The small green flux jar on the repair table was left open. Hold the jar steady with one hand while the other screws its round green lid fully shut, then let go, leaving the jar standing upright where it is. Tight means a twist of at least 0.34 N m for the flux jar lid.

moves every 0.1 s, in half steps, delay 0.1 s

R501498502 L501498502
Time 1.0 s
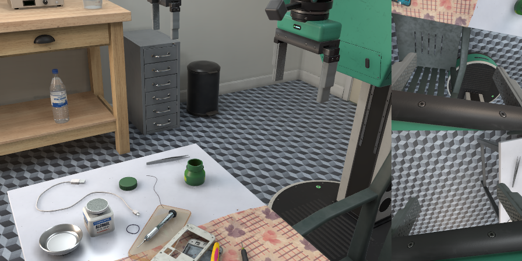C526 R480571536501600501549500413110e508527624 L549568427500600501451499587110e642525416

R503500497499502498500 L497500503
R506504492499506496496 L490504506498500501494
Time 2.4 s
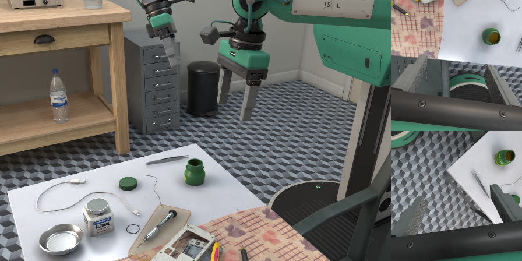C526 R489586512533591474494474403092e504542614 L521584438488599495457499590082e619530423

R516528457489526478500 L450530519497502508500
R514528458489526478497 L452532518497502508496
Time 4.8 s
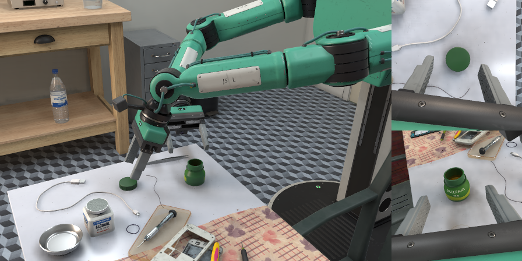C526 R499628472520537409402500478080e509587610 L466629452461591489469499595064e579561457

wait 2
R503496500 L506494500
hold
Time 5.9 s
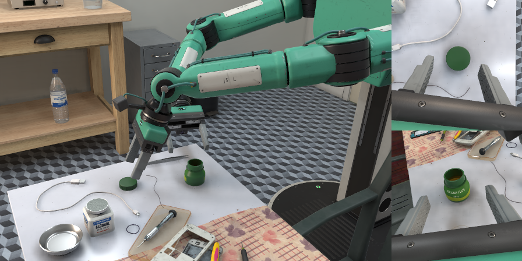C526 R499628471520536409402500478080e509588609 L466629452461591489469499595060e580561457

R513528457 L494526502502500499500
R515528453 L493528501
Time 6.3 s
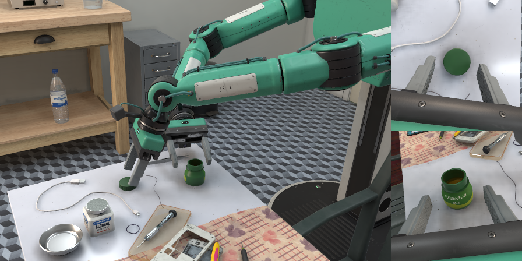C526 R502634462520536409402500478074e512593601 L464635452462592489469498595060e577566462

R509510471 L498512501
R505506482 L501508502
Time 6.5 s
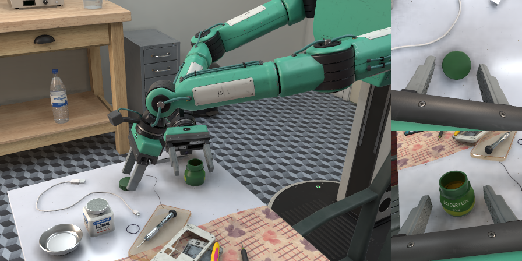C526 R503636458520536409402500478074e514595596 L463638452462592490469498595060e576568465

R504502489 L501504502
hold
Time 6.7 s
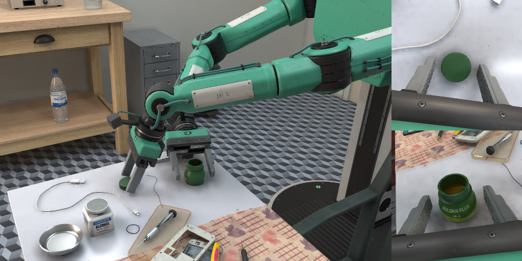C526 R503637456520536409402500478074e515596594 L463639452462592490469498595060e575569467

hold
L507496502
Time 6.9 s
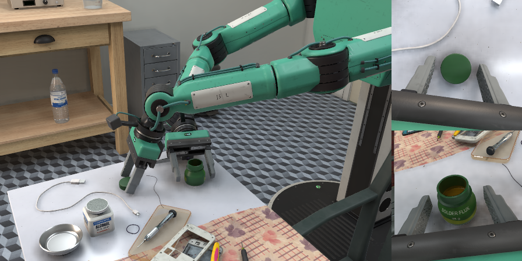C526 R503638455520536409402500478074e515596593 L462640452462592490469498595060e575570469

R503498500500500500460 L507496502498500501460
R503498500500500500460 L506496500500500500460
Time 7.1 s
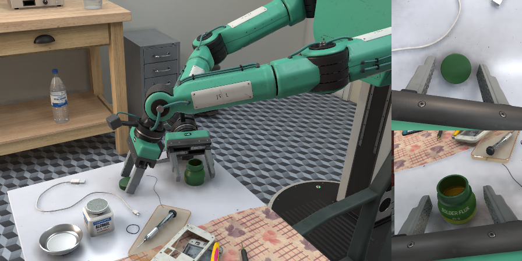C526 R503637455520536409402500478074e515596593 L462640452462592490469498595060e575570468

R503498500500500500460 L506496500500500500460
R501498502500500500460 L505498503500500500490
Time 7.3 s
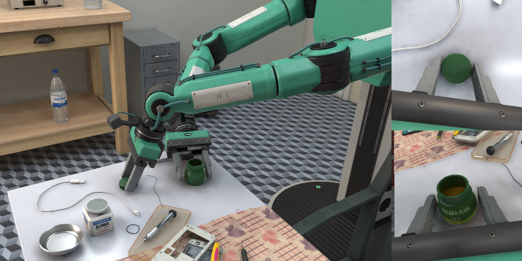C526 R503638455520536409402500478049e515596593 L462639452462592490469498595041e575570468

R501498502500500500490 L507496502500500500490
R501498502500500500490 L511488504500500500490
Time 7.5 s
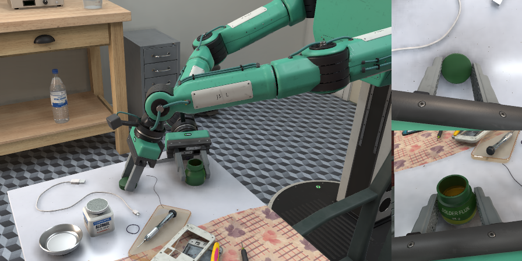C526 R503638455520536409402500478049e515596593 L462639452462592490469498595041e575570468

R503498500501500502490 L518478503
R503498500 L530462503
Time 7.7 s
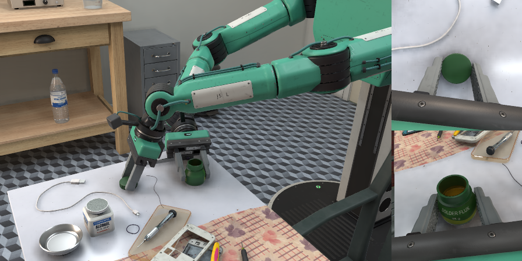C526 R503638455520536409402500478049e515596593 L463639452462592489469498595041e575569466

R503498500500500500500 L541448507e534454433
L555436508e542442426
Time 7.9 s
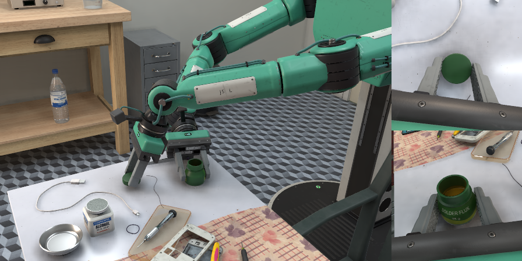C526 R503638455520537409402499478049e515595593 L466635453462592489469498595041e579565459

L566436512e548444427
L576446511e553450433
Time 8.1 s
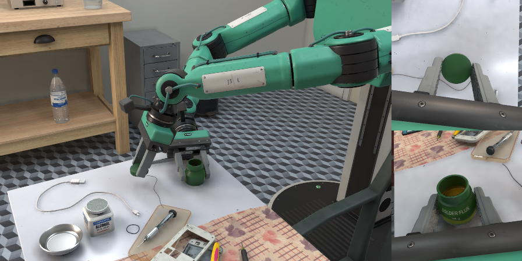C526 R503638455520536409402500478049e515596593 L471629453462592489469498595041e584558450

L583460510e557458437
R501498502 L587474509e558470442
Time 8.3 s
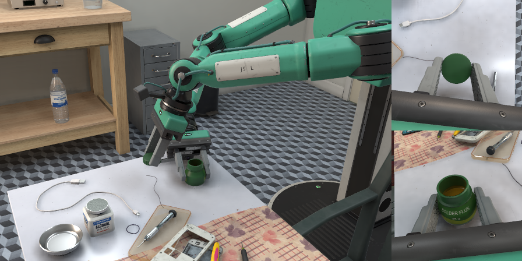C526 R503638455520536409402500478049e515596593 L479622455462592489469498595041e590552442

L587488512e554478450
L576502511e544490462
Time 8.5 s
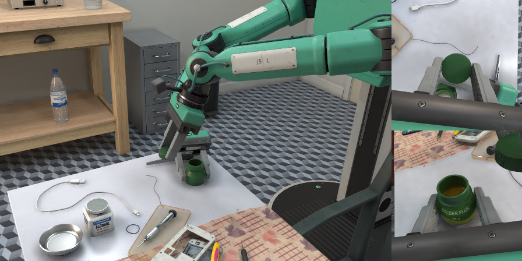C526 R503638455520537409402500478049e515596593 L489619456462592489469498595041e597547435

L560508508e534494473
L539508506
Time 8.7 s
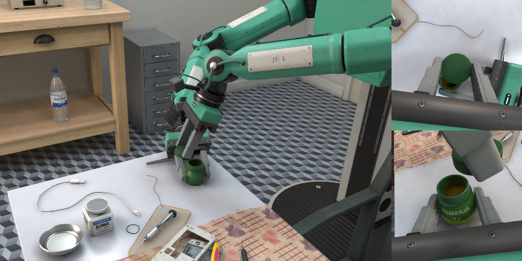C526 R504638455520537409402500478049e515596593 L497620457462592489469498595041e603545430

L522506504500500500500
L511504504
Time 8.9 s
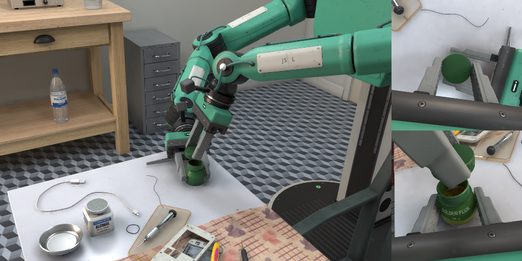C526 R504638455520537409402500478049e515596593 L502620457462592490469498595041e606545428

hold
hold
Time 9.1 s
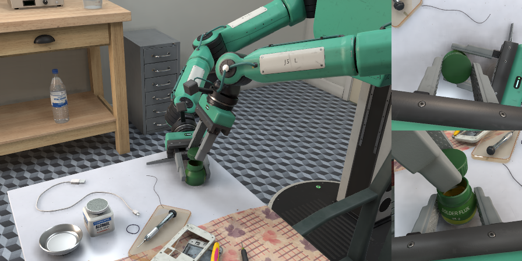C526 R503638455520537409402500478049e515596593 L503621458462592490469498595041e607545428

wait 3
R500498503 L498498501
hold
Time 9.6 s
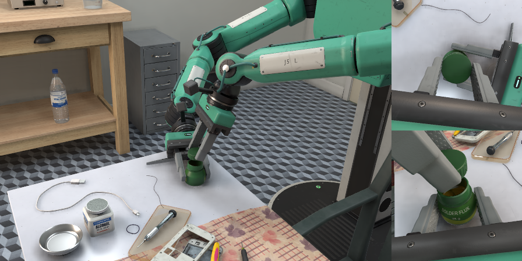C526 R503638455520537409402500478049e515596593 L503621458462592490469498595041e607545428

hold
hold
L501506504
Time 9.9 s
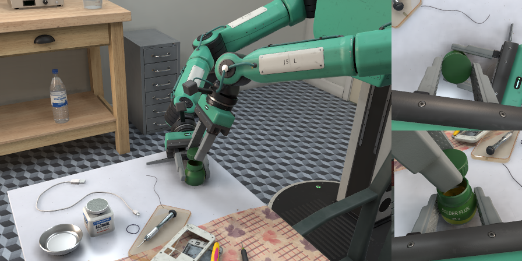C526 R503638455520536409402500478049e515596593 L503621458462592490469498595041e606545428

L500514506500498500500
L498520504
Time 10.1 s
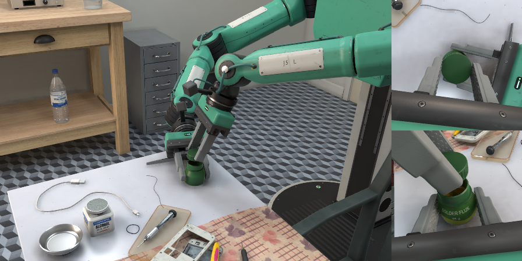C526 R503638455520536409402500478049e515596593 L503623458462592490469498595041e606545428

L500518503
L501516502
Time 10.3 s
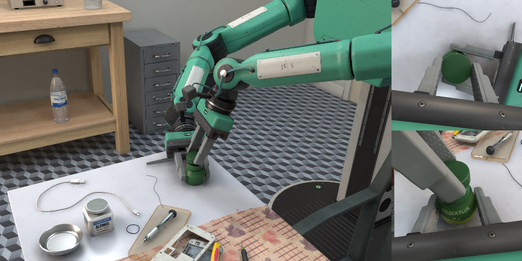C526 R503638455520536409402500478049e515596593 L502625458462592489468498595041e605547428

L501512502
L501506502
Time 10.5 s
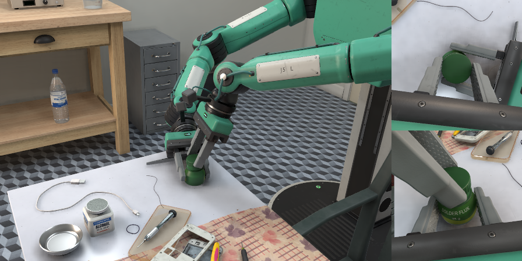C526 R503638455520536409402500478049e515596593 L502627458462592489468498595041e605548429

L501502502500500500514
hold
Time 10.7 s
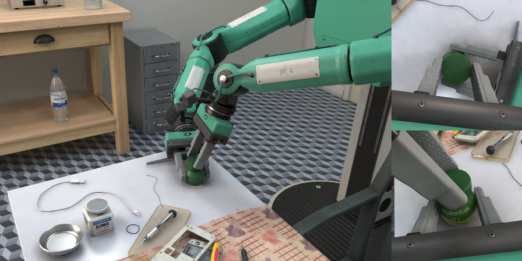C526 R503638455520537409402500478049e515596593 L502627458462592489468498595042e605549429

hold
hold
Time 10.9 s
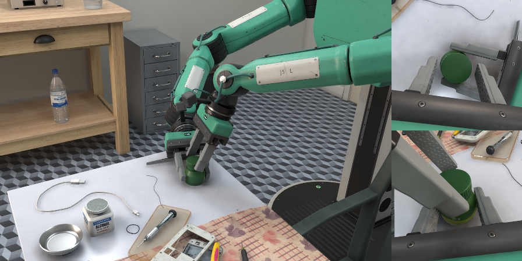C526 R503638455520537409402500478049e515596593 L502628458462592490468498595055e605549429

L503498500500498497500
L503498500504494486500
L501500502509490474500
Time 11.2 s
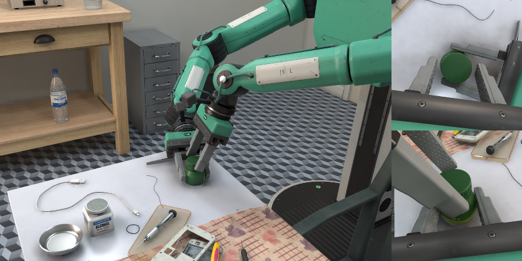C526 R503638455520537409402500478049e515596593 L502628458463592489468498595055e605549429

L501500502509488468500
L503500503511486467500
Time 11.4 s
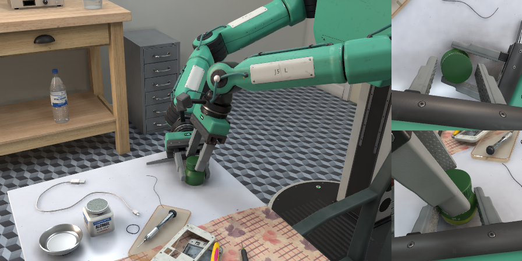C526 R503638455520537409402500478049e515596593 L502628458472596491464498593055e602549431

L503498503512486468500
L504500502512484471500e459512541
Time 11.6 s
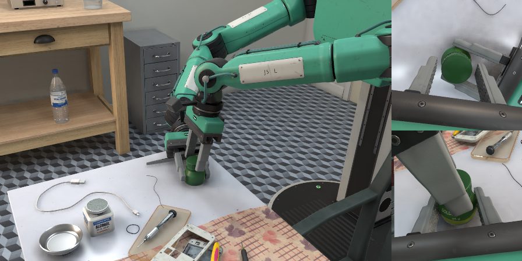C526 R503638455520537409402500478049e515596593 L502628458485599494459499591055e597550435

L504498502508466482500
L501496502503444495500
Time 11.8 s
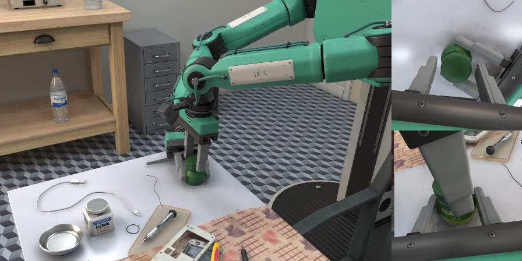C526 R503638455520537409402500478049e515596593 L503628458497600499454499589055e593551439

L501498502500428500500
L503498500498418501500e495494507
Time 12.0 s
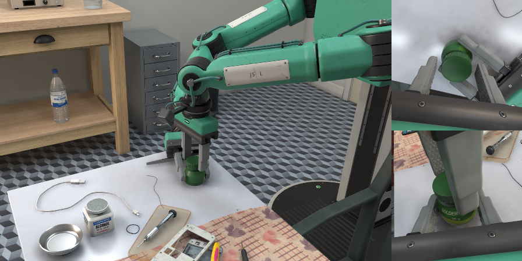C526 R503638455520537409402500478049e515596593 L503628459500600500436500577055e592552440

L501498502498414501500
L501496502498412501500
